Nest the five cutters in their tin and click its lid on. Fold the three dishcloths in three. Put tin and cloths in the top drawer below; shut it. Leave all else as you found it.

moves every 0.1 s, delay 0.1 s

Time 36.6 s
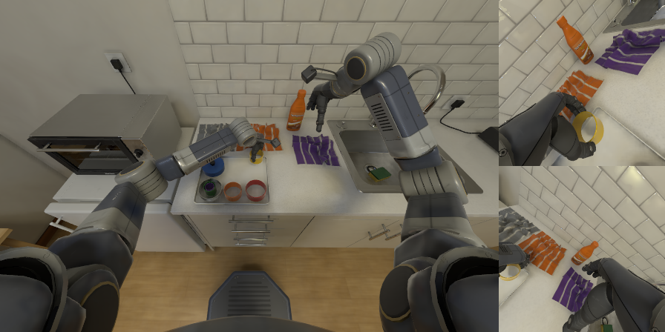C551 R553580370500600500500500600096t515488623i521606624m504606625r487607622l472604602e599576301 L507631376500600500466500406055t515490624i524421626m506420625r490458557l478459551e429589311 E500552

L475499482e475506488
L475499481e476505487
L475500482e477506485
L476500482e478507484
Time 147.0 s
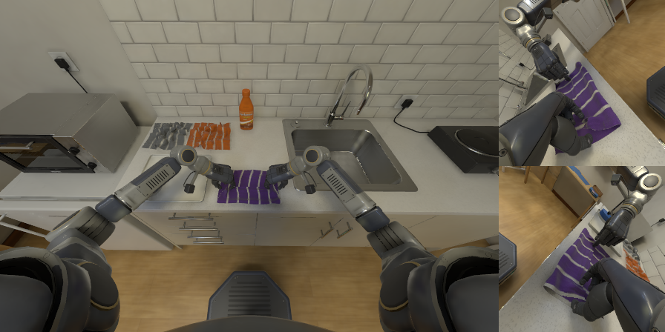C551 R526650344500599510400500500019t515523624i515570626m507544574r490540566l478539560e592611278 L474650344500600510400500500019t515477624i515429625m506457574r490460566l479461559e400601283 E500552

R502498499 L497497499
R502494500 L497493500
R502489501 L498490501
R502488503499500500500 L499488503499500500500
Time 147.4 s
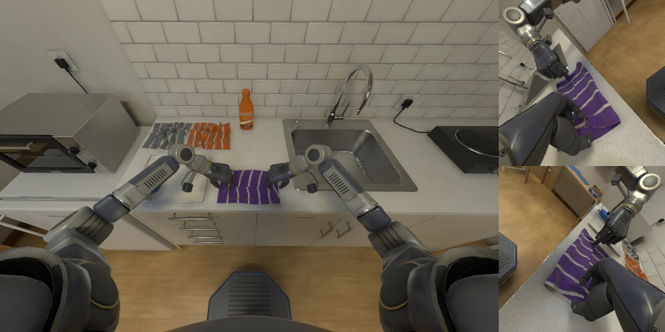C551 R527648345500599510400500500019t515523624i515570626m507544574r490540566l478539560e592611278 L473648345500600510400500500019t515477624i515429625m506457574r490460566l479461559e399600283 E500552

R501488504498500500500 L499487505498500500500
R501488509495500500500 L499488509495500500500
R501488514492500500500 L500489513492500500500
R500489516490500500500 L500489516490500500500
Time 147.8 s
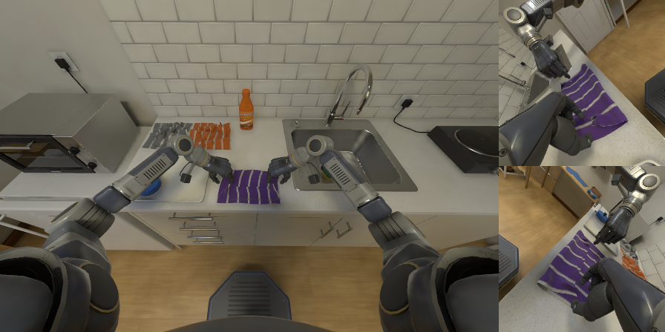C551 R528643348500600504400500500019t515523624i515570626m507544574r490540566l478539560e593607283 L473643348500600504400500500019t515477624i515429625m506457574r490460566l479461559e400597287 E500552

R500489515490500500500 L500489516491500500500
R500491511493500500500 L501491511493500500500
R500494506496500500500 L501494506495500500500
R500496502498500500500 L500496502
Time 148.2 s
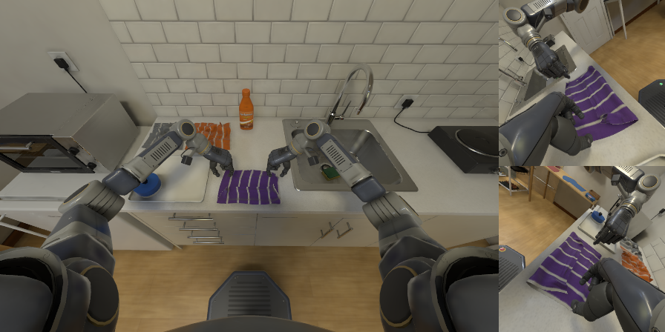C551 R527639353500600491400500500019t515523624i515570626m507544574r490540566l478539560e590600293 L473639353500600491400500500019t515477624i515429625m506457574r490460566l479461559e405592296 E500552

hold
hold
hold
hold
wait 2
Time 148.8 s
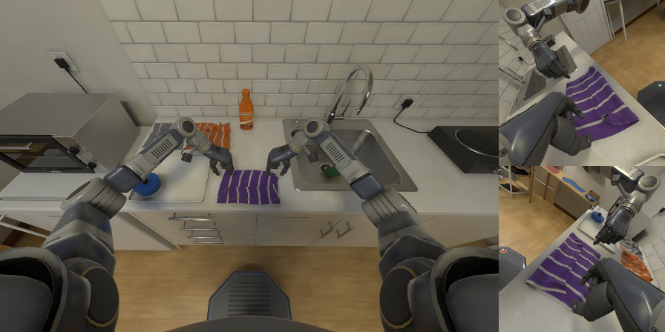C551 R527639354500600490400500500019t515523624i515570626m507544574r490540566l478539560e589599295 L473639354500599490400500500019t515477624i515429625m506457574r490460566l479461559e406591298 E500552

L500500499
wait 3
R500501500499501500500t500504499i500496499 L501501501499501500500t500497500i500503500
R500503502499503500500t501512497i502487497m500500498r500500498l501500498 L502502504t501488498i502512498m500500498r500500498l500500499
R500505506498505499500t501505499i501495499m499500500r499500500l501500499 L503504508498501500500t500496499i500504499m500499500r500499500l500500501
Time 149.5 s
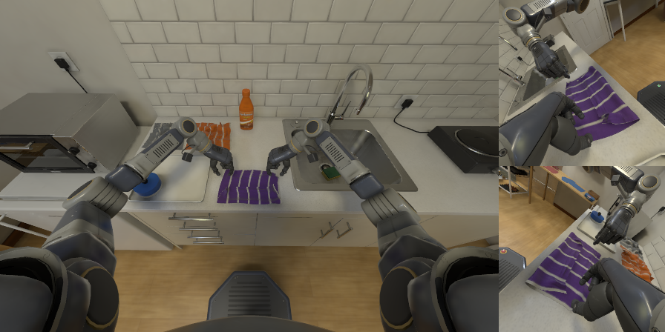C551 R527639354500599489400500501015t515525624i515568625m507544574r490540566l478539560e589599296 L473639355500599489400500501017t515475624i515431625m506457574r490460566l479461559e407591298 E500552

R501507508497506499500t501512497i502489497m500500498r500500498l500500498 L503507511497502500500t501487497i502513497m500500498r500499498l500500499
R501507509497506499500t499498501i499502501m500500501r500500501l500500501 L503508512497502500500t499504501i499496501m500500501r500500501l500500501
R500507509497506499500t499494502i498506502 L504507512497502499500
R500507508498507499500r500500502 L504507512497502499500m500500502
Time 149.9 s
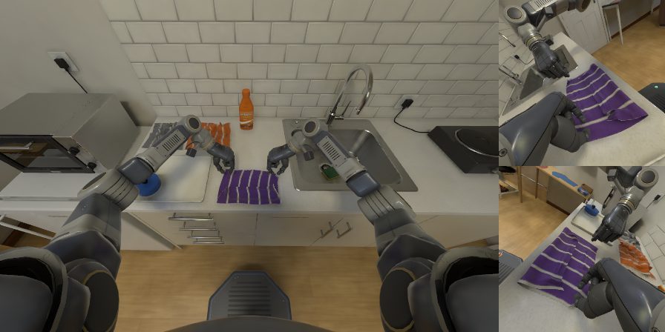C551 R528642358500599485401502510004t516533623i516561624m506543573r490540565l479539559e587599297 L474643360500599484400501504006t515468623i516438624m506457573r490460565l478461559e413590303 E500552

R500507508498507499500 L503507512497502500500
R501508508497506499500 L503507512498502500500
R501507508497506499500i500501500 L504507511498502500500
R500505507498505499500 L503506509498502500500
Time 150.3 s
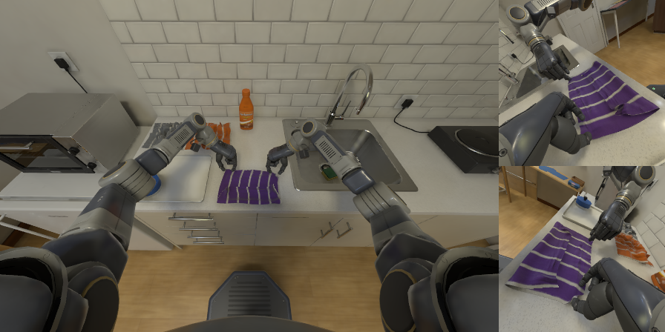C551 R528646362500598481402504519014t515526624i515567625m506544574r490540566l479539560e584598299 L476646365500598480400502506013t515473624i515433625m506456574r490460566l478461560e423587309 E500552

R500503504499503499500 L502503505
R500501501 L501501501500500500500
hold
hold
